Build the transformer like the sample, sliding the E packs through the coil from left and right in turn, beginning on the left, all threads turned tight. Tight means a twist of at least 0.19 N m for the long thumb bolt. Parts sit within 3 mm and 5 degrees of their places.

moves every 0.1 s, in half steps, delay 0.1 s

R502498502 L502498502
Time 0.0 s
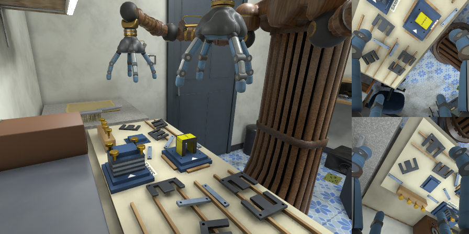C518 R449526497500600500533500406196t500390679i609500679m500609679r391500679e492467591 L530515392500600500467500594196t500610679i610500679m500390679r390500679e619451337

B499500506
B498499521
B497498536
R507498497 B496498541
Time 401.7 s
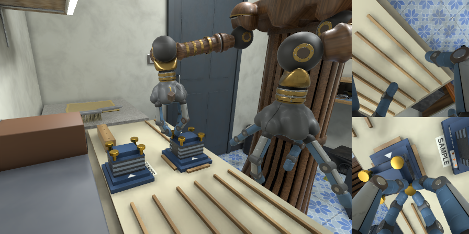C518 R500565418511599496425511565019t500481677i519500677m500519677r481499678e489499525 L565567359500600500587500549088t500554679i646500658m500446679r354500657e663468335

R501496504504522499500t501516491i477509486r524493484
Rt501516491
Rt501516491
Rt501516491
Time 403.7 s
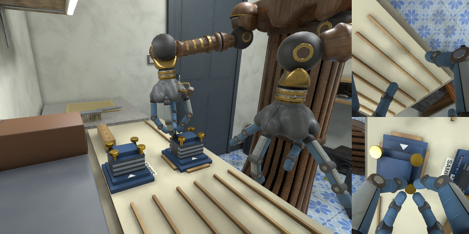C518 R500563418512599497401511492025t500477677i522500677m498522677r477498678e489496525 L565567359500600500587500549088t500554679i646500658m500446679r354500657e663468335

R501496504489418502500t500498501i502500501m501502501r498501500e501498496
R502498502494450501500i503500502m501503502r498502501
Rt500498501m501503501
Rt500498501i502500501r499501501
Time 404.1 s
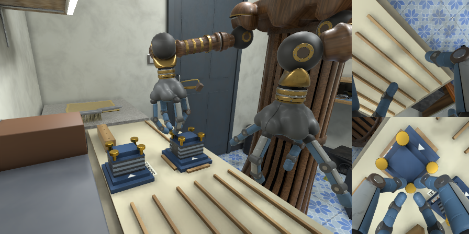C518 R500563418512599496412509454029t500476678i524500678m499525679r475499679e489495525 L565567359500600500587500549088t500554679i646500658m500446679r354500657e663468335

Rm501501500
hold
R502502502
R502506502t500503500i497500500m500497500r504500500
R502508502t500509500i491500500m500492500r509500500
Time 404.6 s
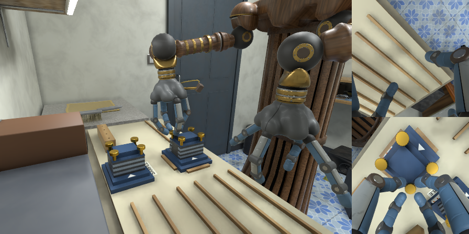C518 R500564418512599496412509454031t500475679i525500679m500525679r475500679e489496525 L565567359500600500587500549088t500554679i646500658m500446679r354500657e663468335

R499506504t500505500i496500500m500496500r504500499
R501502504500504500500t500506497i491500496m500491496r510500495
R501500504502514500500t500511493i483500490m500484490r517500490
R500500502506542499500t500517490i475499484m500475485r525500485e502498490
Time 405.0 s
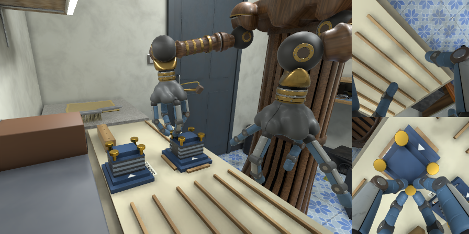C518 R500565418512599496409509459020t500480678i520500678m501520678r481500678e489497525 L565567359500600500587500549088t500554679i646500658m500446679r354500657e663468335

R500498502506560499500t500516490i475500484m499476485r524500485
R502496502504540499500i475502484
R502496502500514500500i474505484m494477486r523496486
Rr522495486
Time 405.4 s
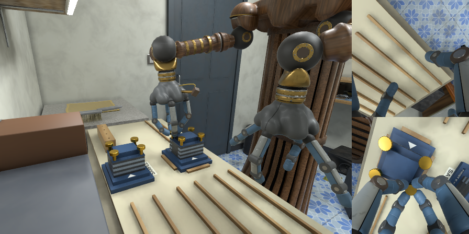C518 R500565418511599497402511486018t500481677i520497678m505519677r483503677e489497525 L565567359500600500587500549088t500554679i646500658m500446679r354500657e663468335

R500496502500502500500
Ri474506483m492476485r522494486
hold
R500496502500504500500i474507483m492477485r522493486
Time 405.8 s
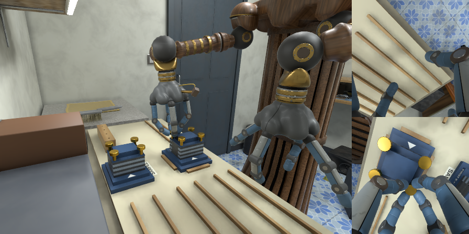C518 R500565418512599497402511486018t500481677i520497678m504519677r482502677e489497525 L565567359500600500587500549088t500554679i646500658m500446679r354500657e663468335

R500496502502516500500
R502496502502526500500i474508483m491477485r522493486
R502496502502520500500
Ri474509483r522491486
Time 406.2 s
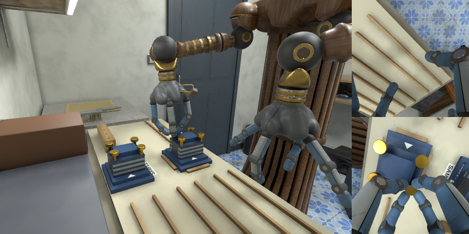C518 R500565418511599497401511498018t500481677i520497678m504519677r482502677e489497525 L565567359500600500587500549088t500554679i646500658m500446679r354500657e663468335

R500496502
Rt501516490i474510483m490477485r522490486
hold
R500496502500506500500
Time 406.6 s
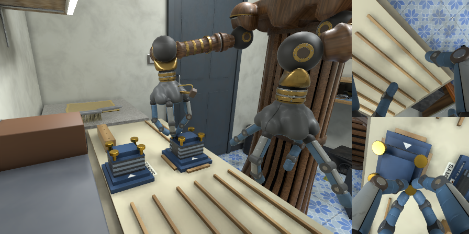C518 R500565418511599497401511498018t500481677i520498678m503519677r482501678e489497525 L565567359500600500587500549088t500554679i646500658m500446679r354500657e663468335

R500496502502518498500t501516491i474510484m490477486r522490486
R500496502502526498500e501498494
R502496502502520500500t501516490i474511483m489477485
Rt501517490m490477486r523490485
